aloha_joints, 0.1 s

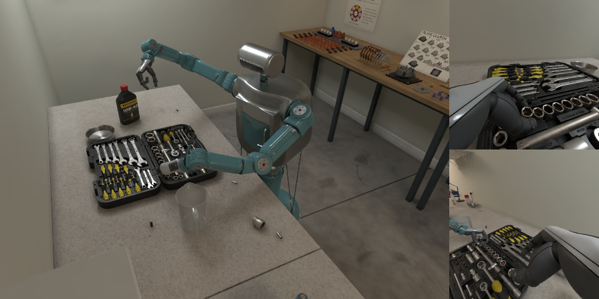R joints 143 76 -100 81 125 -77 18, 520 -393 1141, -5 62 -78, 100 8 0, 21, tips 15 22 124, 15 72 125, 6 44 74. L joints 72 2 -29 61 57 -65 25, 682 -33 903, -19 -67 -72, -96 26 1, 15, tips 15 -26 124, 15 -66 125, 7 -44 63. Torso joints 191. Base. Camera 1219 988 1807, -53 -62 -57, -76 65 1
[1.256, 0.041, -0.505, 1.057, 0.991, -1.139, 0.444, 0.15, 0.015, -0.026, 0.124, 0.015, -0.066, 0.125, 0.007, -0.044, 0.063, 2.494, 1.334, -1.745, 1.417, 2.184, -1.348, 0.322, 0.21, 0.015, 0.022, 0.124, 0.015, 0.072, 0.125, 0.006, 0.044, 0.074, 0.191, 0.000, 0.000, 0.000]

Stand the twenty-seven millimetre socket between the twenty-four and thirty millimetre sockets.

[1.258, 0.042, -0.505, 1.059, 0.990, -1.142, 0.448, 0.15, 0.016, -0.025, 0.124, 0.015, -0.066, 0.125, 0.007, -0.044, 0.064, 2.494, 1.334, -1.745, 1.417, 2.184, -1.348, 0.322, 0.21, 0.015, 0.022, 0.124, 0.015, 0.071, 0.125, 0.006, 0.044, 0.074, 0.191, 0.000, 0.000, 0.000]
